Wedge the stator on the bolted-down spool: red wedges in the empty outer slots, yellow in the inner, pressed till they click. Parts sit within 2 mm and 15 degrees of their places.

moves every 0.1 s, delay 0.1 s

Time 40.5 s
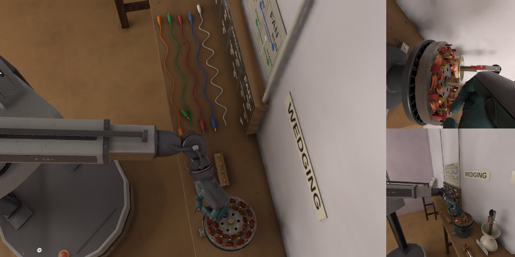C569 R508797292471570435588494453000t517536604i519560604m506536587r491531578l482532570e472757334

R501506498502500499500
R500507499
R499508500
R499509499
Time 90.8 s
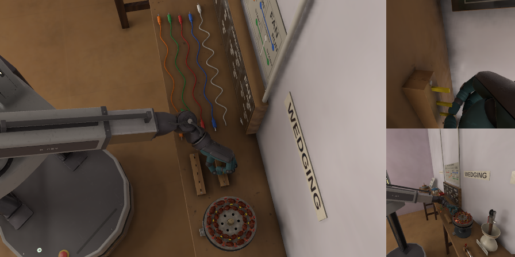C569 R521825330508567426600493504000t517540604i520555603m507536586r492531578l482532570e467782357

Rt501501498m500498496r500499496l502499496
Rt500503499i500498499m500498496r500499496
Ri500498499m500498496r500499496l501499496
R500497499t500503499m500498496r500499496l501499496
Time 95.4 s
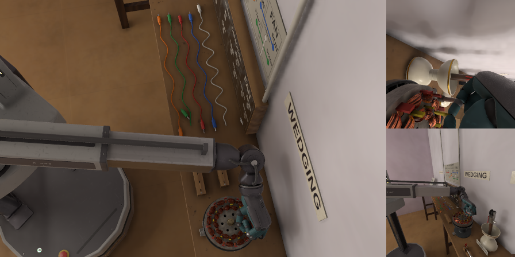C569 R532795280452567443574495433000t518539604i520553603m507533576r492530568l483531561e509758326

R500501499
R500503499
R500503499
R500503499
R500502499t499503498
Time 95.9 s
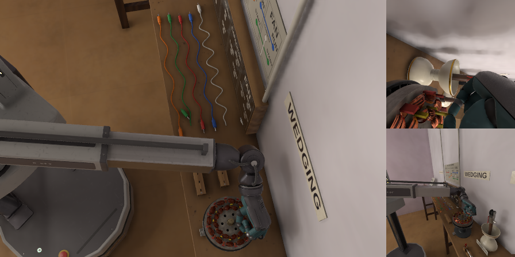C569 R532796280452567443574495433000t518539604i520553603m507533576r492530568l483531561e510759326

R500502499
hold
R499502499
R499503499
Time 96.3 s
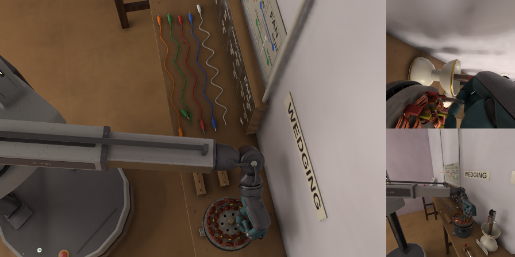C569 R533797280452567443574495433000t517540604i520553603m507533576r492530568l483531561e510759326

R500503499
R500503499
R500503499
hold
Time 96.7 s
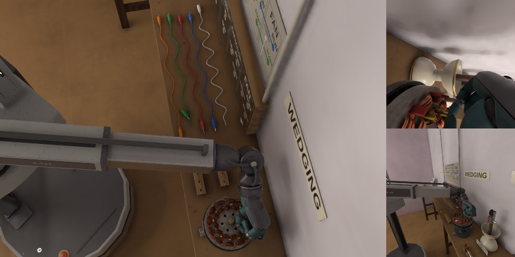C569 R532799280452567443574495433000t517540604i520553603m507533576r492530568l483531561e510761326

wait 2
Rt500502499i500499499r500500499
Rt500501500i500499500r500501500
Rt500499500i500501500r499500500
Rr500500499
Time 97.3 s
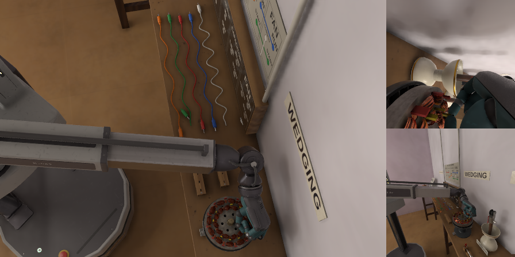C569 R532799280452567443574495433000t517539604i520553603m507533576r492530569l483531561e510761326

Rt500498500i500501500r500500499
Rt500498501i500501501
Rt500496501i499503501
Rt500498500i499504501m500501502r500500502l500500502
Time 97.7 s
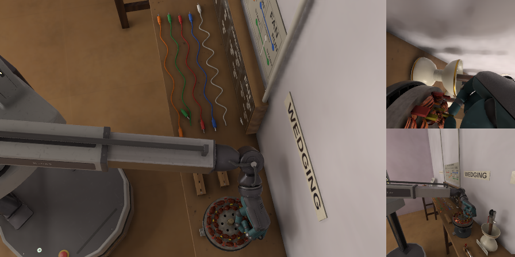C569 R532799280452567443574495433000t517537604i520555604m507533576r492530569l483531561e510761326

Ri499504500m500502507r499500505l499501504
Rt501501499m499502508r499500505l499501505
R500498499t500501500i500501500m499502507r499500504l500501505
R500496499501500499500t500501500m500501503r500501503l500501503
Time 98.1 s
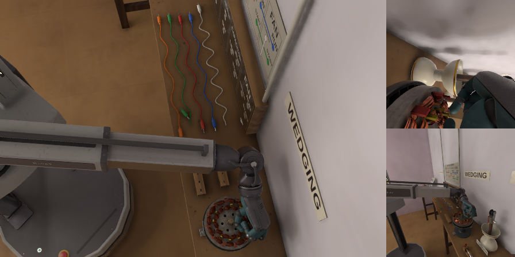C569 R532799280452567443574495433000t518536604i519559604m506535583r491530574l482531565e510761326

R500493498m500501503r500501503l500501502
R502492497502500498500l500501502
R504494496502501497500r500501502l500500504
R505498495502501497500
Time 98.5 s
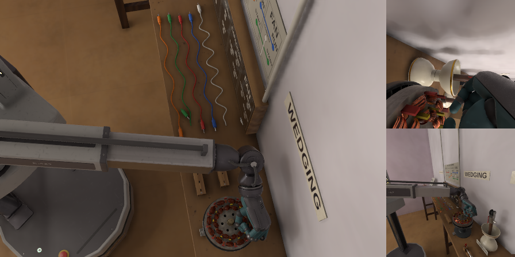C569 R533796280454569444574495433000t517536604i519559604m506536586r491531577l482532568e510758325

R505503495502500497500l500500501
R503506497502500498500l500500501
R500507499
R499507499
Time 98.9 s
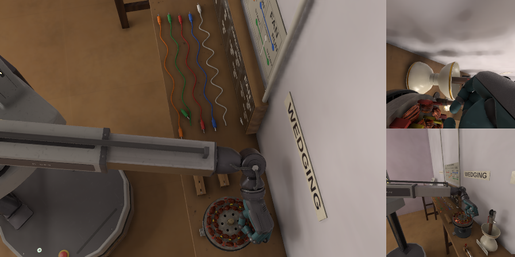C569 R535798279455572446573494432000t517536604i519559604m506536586r491532578l482532570e510758323

R498508499
R498509500
R499509499t504498503
Rt506497504
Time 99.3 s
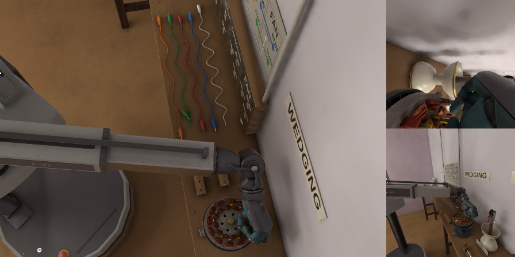C569 R534799279456572446573494432000t513539601i519559604m506536586r491532579l482532571e510760324

Rt507496505
Rt508496506
R499507498500500500500t509495506
R500504498t510494507
R501499497t511494507
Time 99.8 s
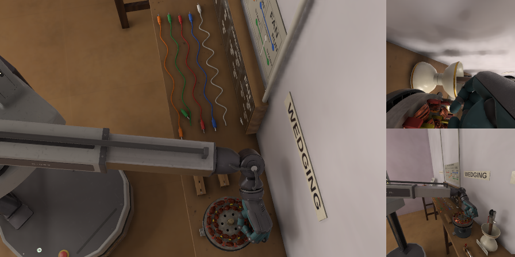C569 R534799279456572447573494432000t513539601i519559604m506536586r491532579l482532571e510760324

R501490501500499500500t511494507
R500480508500498500500t510495506
R495478522499494500500
R490486537498489500500t496502498
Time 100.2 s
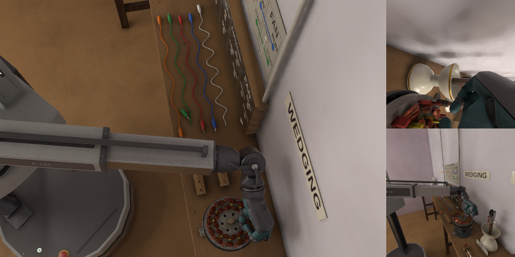C569 R535793282457572446575495434000t525533608i519559604m506536586r491532579l482532571e508753327

R486495546498486500500t493504496
R485499549499485500500t493503496
R485500549499484501500
R485500549499484501500
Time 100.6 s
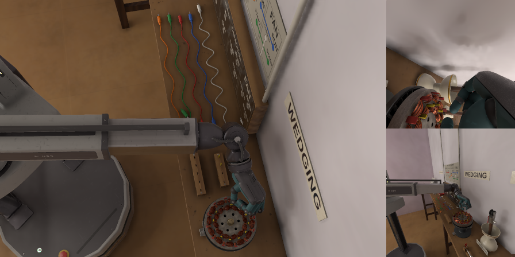C569 R530791301469571436587493451000t518536605i519559604m506536586r491532579l482532571e493753344

R485502548499484500500
R485505547499485500500
R486513545499485501500
R488523541499484501500
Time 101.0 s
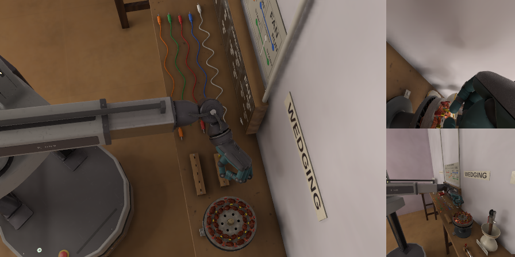C569 R524793322485569429596492472000t518536604i519559604m506536586r491532579l482532571e478756359

R490531533499485500500
R492538523500486500500
R494539514500487501500
R496538508500488501500
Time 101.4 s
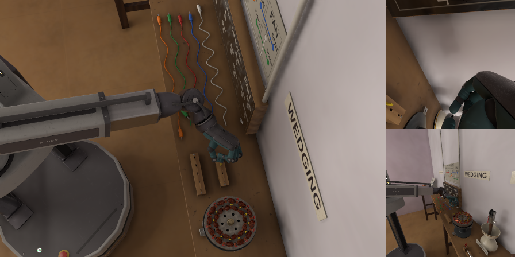C569 R521804334499567426599492491000t518536604i519559604m506536586r491532579l482532571e470765364

R498533503500492500500
R499529500501496500500
R500523499501498500500
R500518499
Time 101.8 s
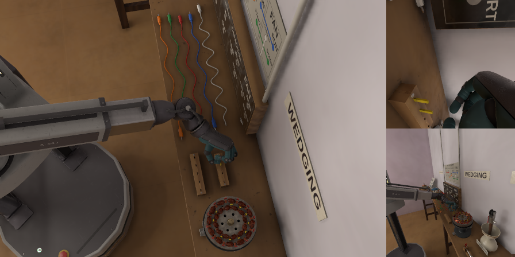C569 R520820337507567426600493504000t518536604i519559604m506536586r491532579l482532571e466779363

R500513499
R500509499
R500504499
hold
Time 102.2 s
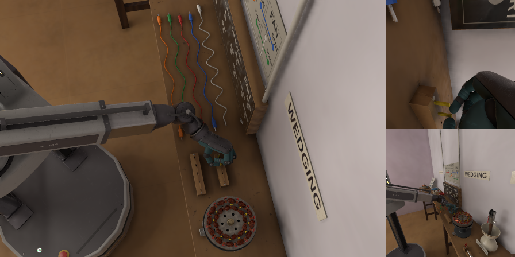C569 R520825337508567426600493504000t518536604i519559604m506536586r491532579l482532571e466782363

R500500499
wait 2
Rt500502500i500497499
R500500498t500504500i501495499
hold
Rt500503500i501496499
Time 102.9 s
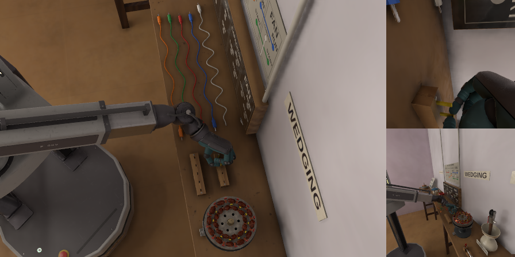C569 R520825336508567426600493504000t518539604i520555603m506536586r491532579l482532571e466782363

Rt500502500
Rt500499499r500499499l501500499
Rt500500497i500497498m500499496r500499496l501500497
Ri500498498m500498496l502499496
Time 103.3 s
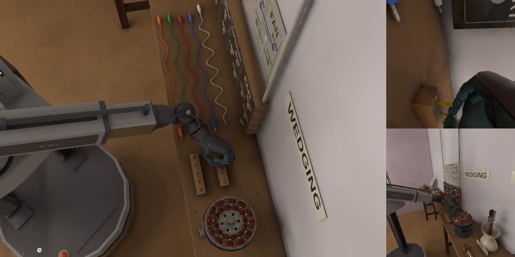C569 R520825337508567426600493504000t517539604i520554603m506536585r492531577l482532569e466782363

Rt500503498i500497498m500498496r500499496l501499496
Rm500498496r500499496l501499496
R500498499m500499496r500499496
R500494499t501503499m500499496r500499496l501500497
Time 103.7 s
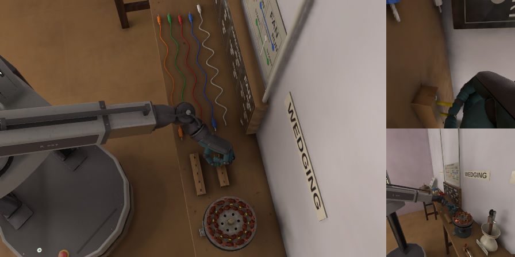C569 R520825337508567426600493504000t517539603i520553602m506533580r492530573l483531564e466782363

R500486499m500500497r500499496
R500477499m500500497l501500498
R500467498500498500500
R500458496500496500500r500500497
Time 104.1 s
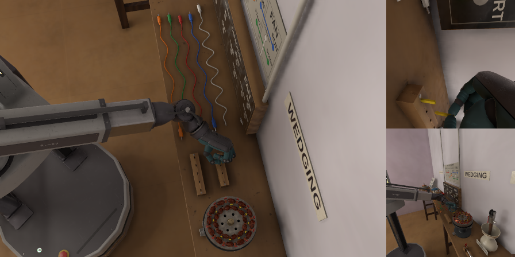C569 R520816337509567426600493505000t518539603i520553602m507533576r492529570l483530561e465774363

R499452492500495500500
R498450486500495500500
R497453476500495500500
R496461465500495500500
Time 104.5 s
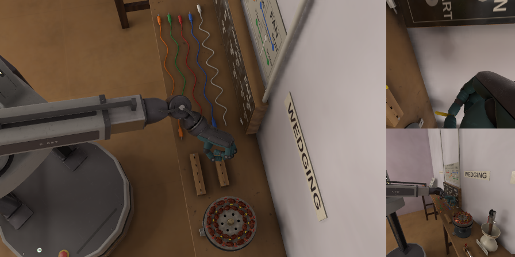C569 R519795331514567427599493513000t518539603i520553602m507533576r492529569l483530561e461757356

R495473455499495500500
R495486449499495500500
R494494446500495499500
R493499445500494499500
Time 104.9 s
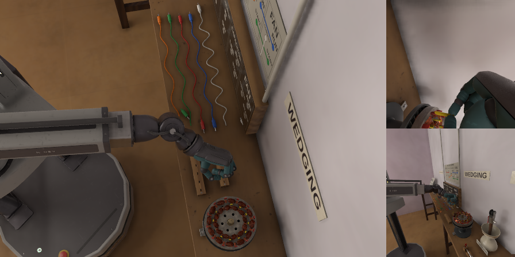C569 R517788311520567428598493520000t518539603i520553602m507533576r492529569l483530561e456751337

R493501446500495500500
R494501449500495500500
R495502454500496500500
R496506461500496500500
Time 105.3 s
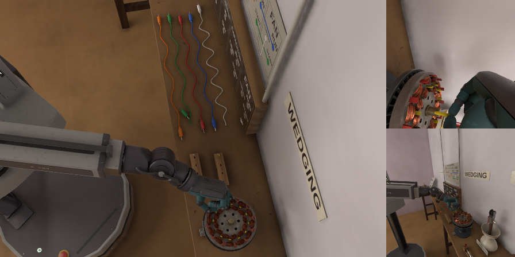C569 R515788292525567430596493527000t518539603i520553602m507533576r492529569l483530561e452751322

R497511470
R497515481
R498515490
R500510495
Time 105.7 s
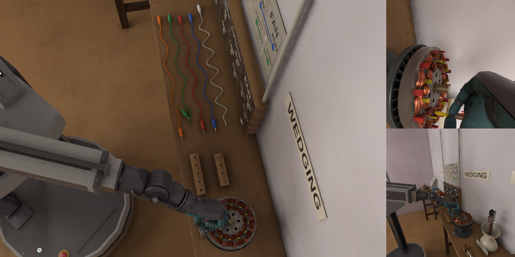C569 R514794282527567430595493530000t518539603i520553602m507533576r492529569l483530561e451755311

R500506498500499500500
hold
R499501499500500500500
R500500499
